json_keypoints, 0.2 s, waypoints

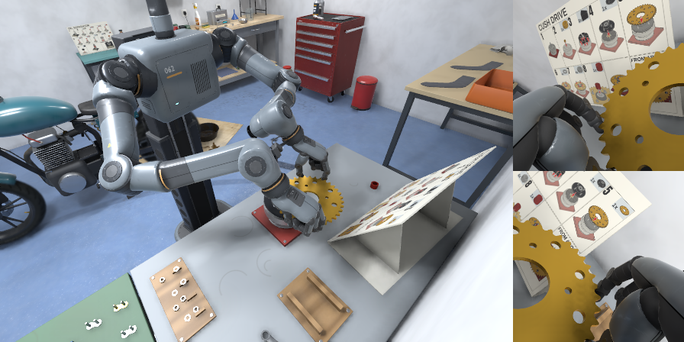R 687 -152 164, 1 2 -100, 98 21 2, 27, tips 13 18 123, 27 81 124, 6 44 72, -13 40 64. L 614 26 163, 3 0 -100, -85 -53 -2, 28, tips 17 -16 124, 26 -77 125, 6 -44 75, -13 -40 67. Base. Camera 851 -486 668, -51 56 -66, 77 63 -6
{"right": {"points": [685.5, -154.9, 283.7, 664.0, -156.9, 163.3, 710.3, -147.0, 164.2], "thumb": [13.4, 18.3, 122.8], "index": [26.6, 80.5, 124.5], "middle": [5.6, 43.8, 71.9], "ring": [-13.2, 40.2, 63.6]}, "left": {"points": [610.7, 26.1, 283.0, 593.7, 12.9, 162.6, 634.1, 38.2, 163.5], "thumb": [17.0, -16.2, 123.7], "index": [26.3, -76.9, 124.7], "middle": [5.6, -43.9, 75.0], "ring": [-13.1, -40.2, 66.9]}, "base": [0.0, 0.0, 0.000]}

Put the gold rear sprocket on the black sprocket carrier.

{"right": {"points": [660.7, -142.8, 286.5, 641.0, -144.6, 166.1, 685.8, -139.4, 167.1], "thumb": [17.6, 18.8, 123.2], "index": [26.4, 75.5, 124.1], "middle": [5.6, 43.7, 72.4], "ring": [-13.1, 40.2, 64.1]}, "left": {"points": [611.7, 24.5, 286.8, 599.2, 18.2, 166.5, 628.8, 33.3, 167.2], "thumb": [28.5, -21.5, 123.5], "index": [26.3, -73.9, 125.0], "middle": [5.6, -43.9, 75.4], "ring": [-13.1, -40.2, 67.1]}}
